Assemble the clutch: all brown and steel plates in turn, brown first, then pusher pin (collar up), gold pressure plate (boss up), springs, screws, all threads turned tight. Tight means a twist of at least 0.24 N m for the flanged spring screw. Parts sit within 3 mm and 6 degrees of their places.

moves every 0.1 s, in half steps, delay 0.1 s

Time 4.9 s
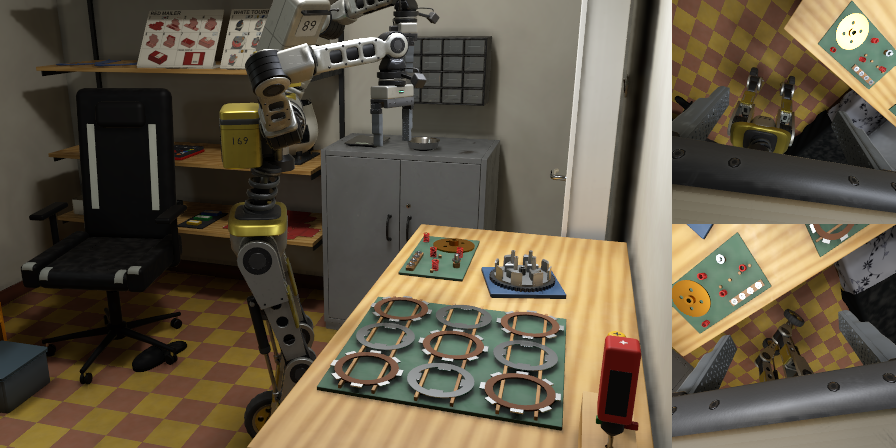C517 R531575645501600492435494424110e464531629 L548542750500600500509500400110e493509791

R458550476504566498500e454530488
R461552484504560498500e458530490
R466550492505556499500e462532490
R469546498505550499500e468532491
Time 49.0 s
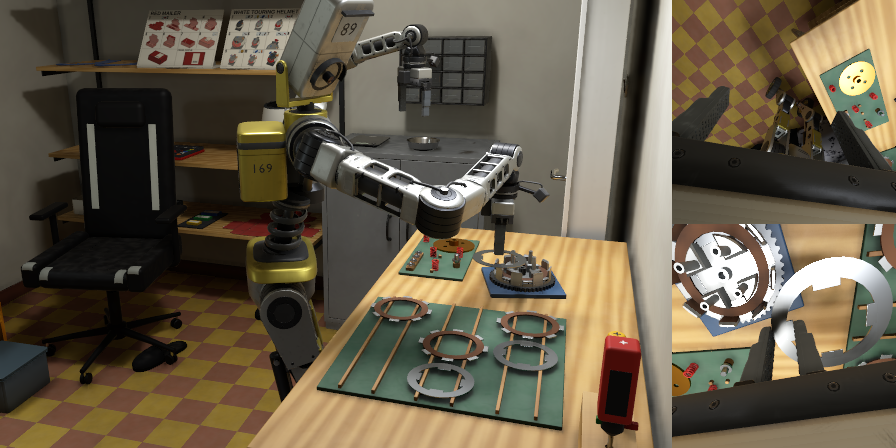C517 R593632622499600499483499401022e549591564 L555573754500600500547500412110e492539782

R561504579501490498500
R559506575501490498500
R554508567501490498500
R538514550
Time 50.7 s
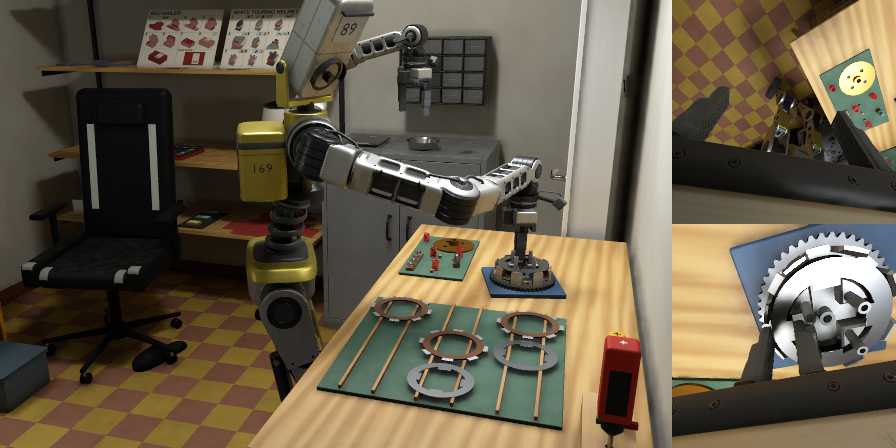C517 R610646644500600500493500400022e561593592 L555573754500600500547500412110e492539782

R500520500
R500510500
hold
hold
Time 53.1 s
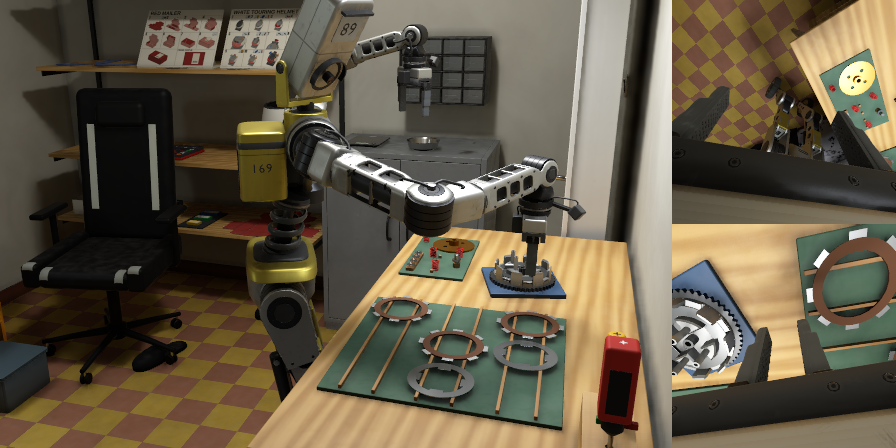C517 R603635592500600500473500404029e543587555 L555573754500600500547500412110e492539782

R493560448
R496552475
R498534492
R500516500500502500500
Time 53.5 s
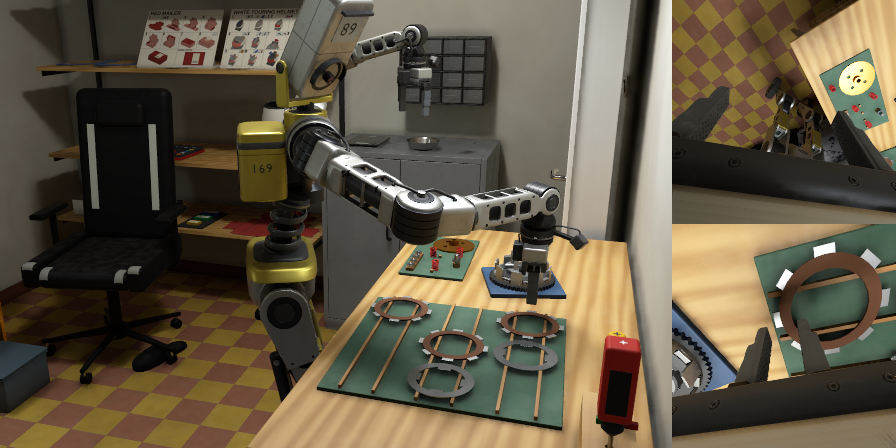C517 R601646582500600501469500405029e537589550 L555573754500600500547500412110e492539782

hold
hold
hold
R502512501
R503524502
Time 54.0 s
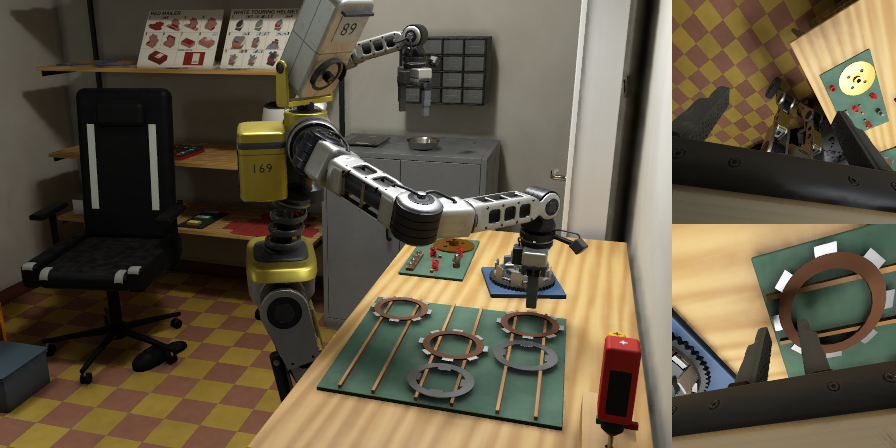C517 R601648583500600501468501405029e537590550 L555573754500600500547500412110e492539782

R502530501497500501500
R500526500
R500516500500500500500
hold
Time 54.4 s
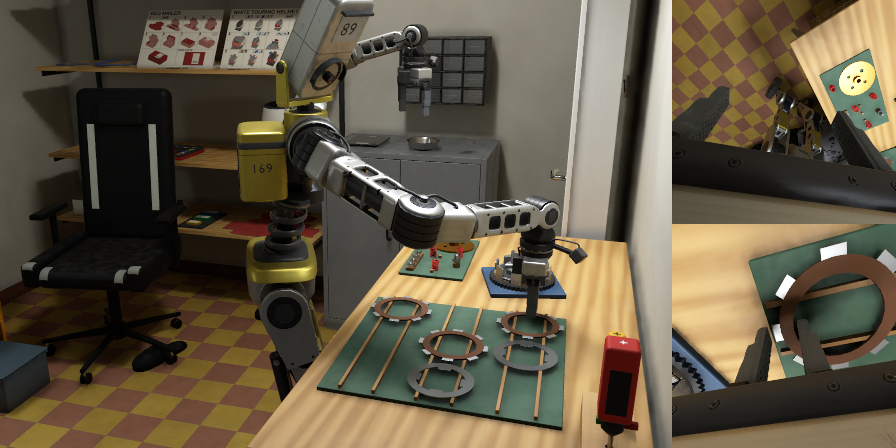C517 R602653583500600500469499405029e538592551 L555573754500600500547500412110e492539782

R500500500
R500500500500500500481
hold
hold
hold
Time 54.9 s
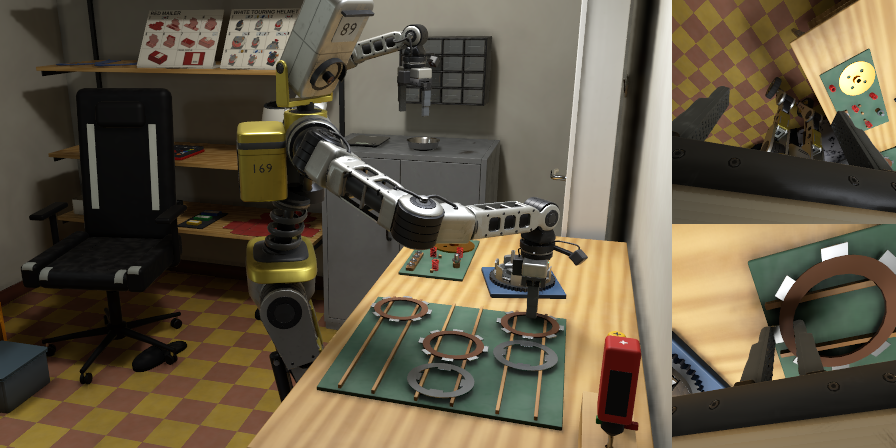C517 R602654583500600500469500405021e537592551 L555573754500600500547500412110e492539782

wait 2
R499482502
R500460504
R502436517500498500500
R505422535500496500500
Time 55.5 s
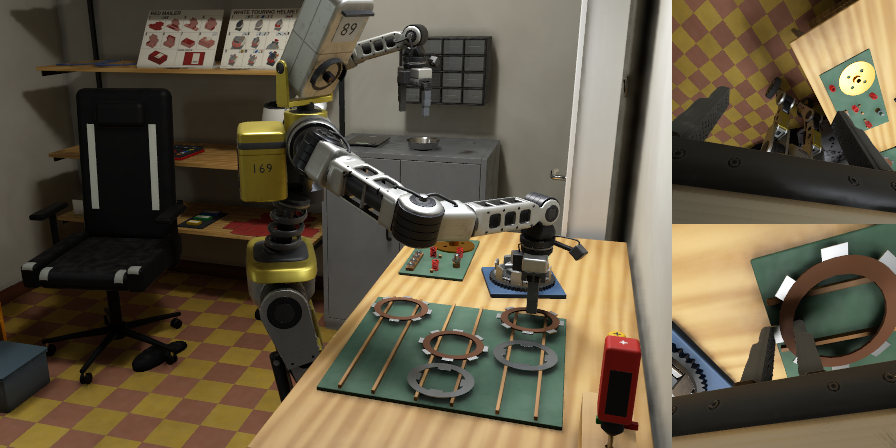C517 R602650583500600500469500405021e538591551 L555573754500600500547500412110e492539782

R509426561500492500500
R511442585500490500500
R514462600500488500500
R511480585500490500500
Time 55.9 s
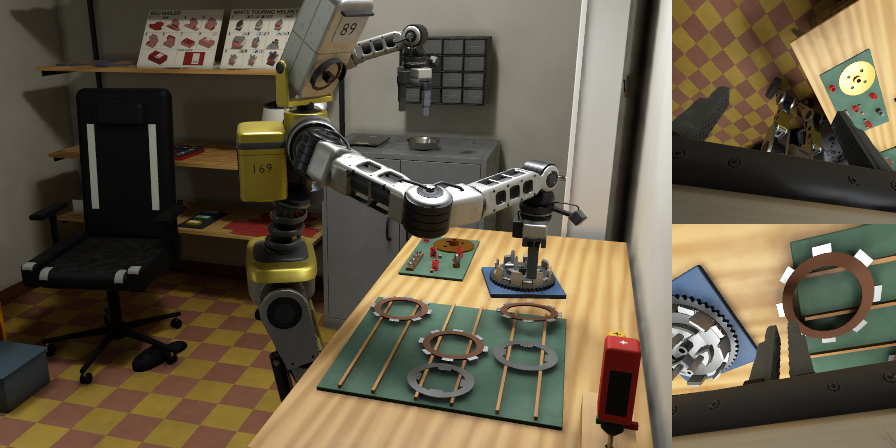C517 R603635595500600500473500404010e544588556 L555573754500600500547500412110e492539782

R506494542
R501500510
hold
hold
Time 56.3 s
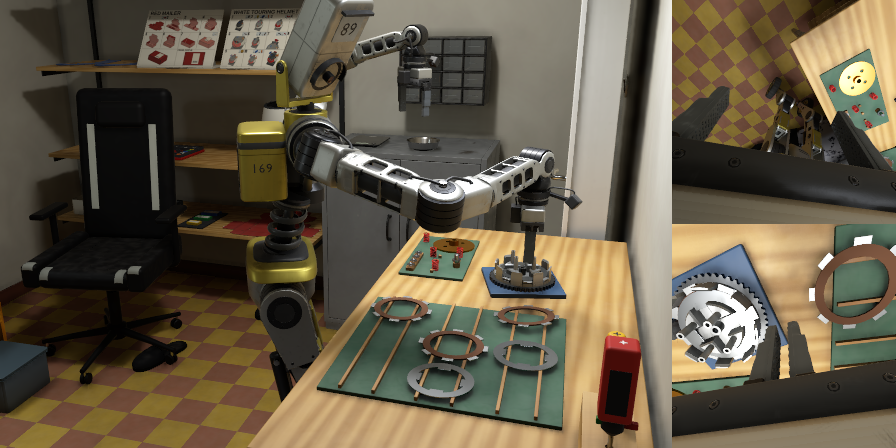C517 R605632606500600500478500403010e549588562 L555573754500600500547500412110e492539782

R500510493498502499504
R497524482495504497510
R494538471493506496500
R494546467491508495507
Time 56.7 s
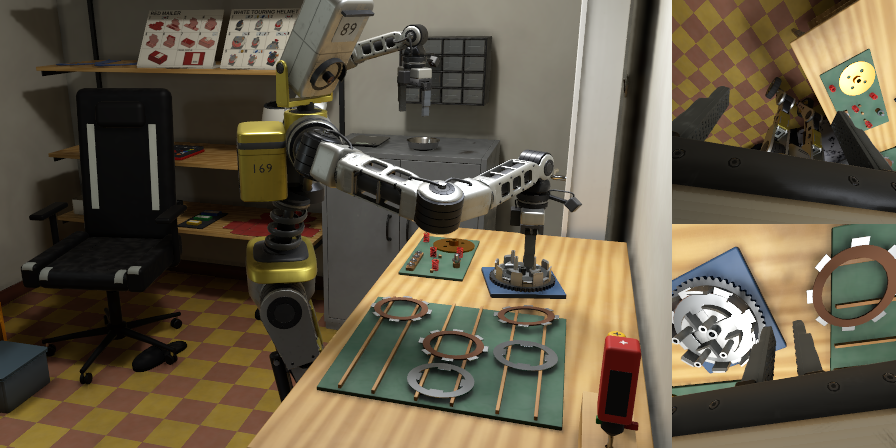C517 R605635605501600498476498403020e548588561 L555573754500600500547500412110e492539782

R493550464489510496500
R493550464489510496504
R494540471491508495500
R494530478495506497500
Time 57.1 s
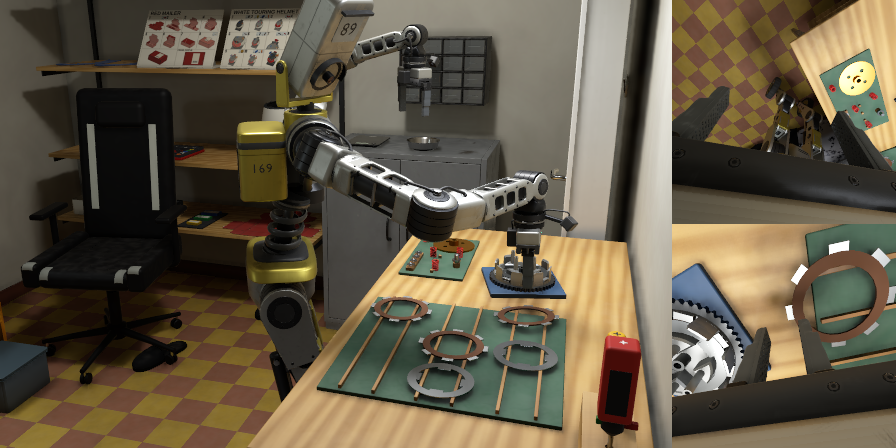C517 R603645597504599491470492405031e544591558 L555573754500600500547500412110e492539782

R498516487
hold
hold
hold
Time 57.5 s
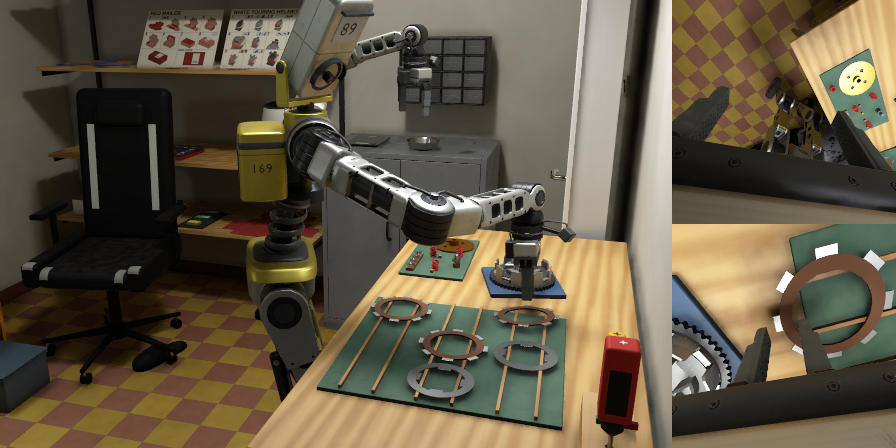C517 R603649594505599488467491406031e543592557 L555573754500600500547500412110e492539782

R500512500
R501524498
R502530497
R502528497500502500500
R501518498
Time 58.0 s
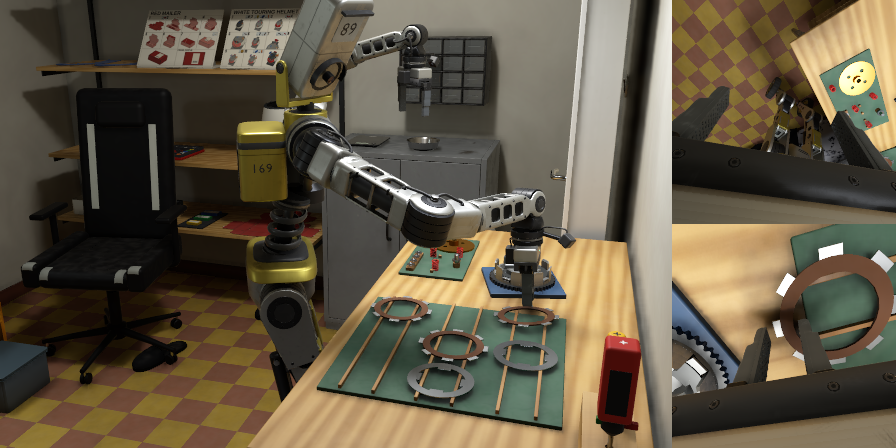C517 R603653594505599488467491406031e543593557 L555573754500600500547500412110e492539782

R500506500
hold
R500500500500500500479
hold
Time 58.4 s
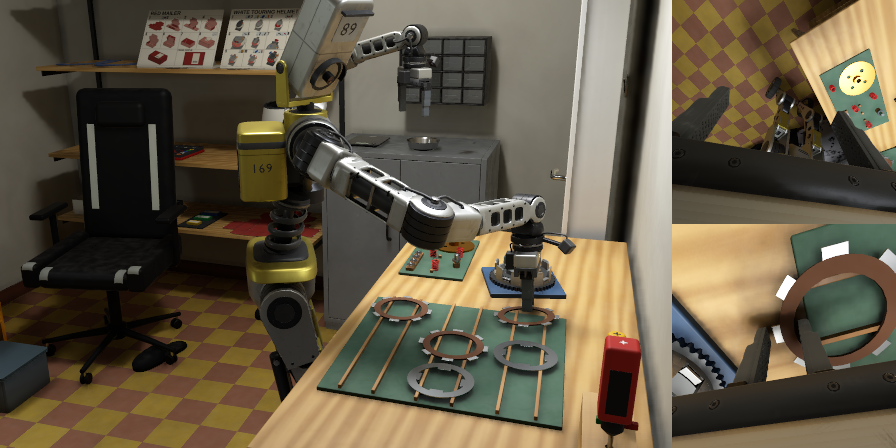C517 R603655594505599488466491406031e543594557 L555573754500600500547500412110e492539782

R500500500
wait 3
R500484500
R499466502
R502444508502498501500
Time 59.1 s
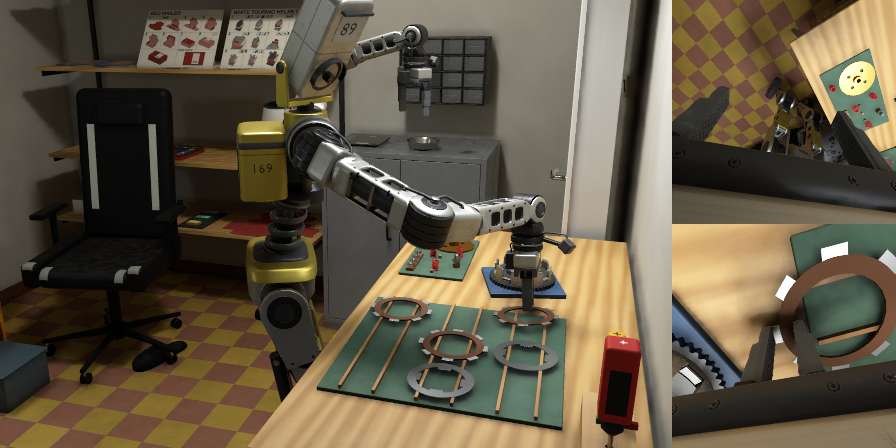C517 R603654594505599488466490406021e543594557 L555573754500600500547500412110e492539782

R503428518502496501500
R507422541502494501500
R507430560503492502500
R511448578505488503500
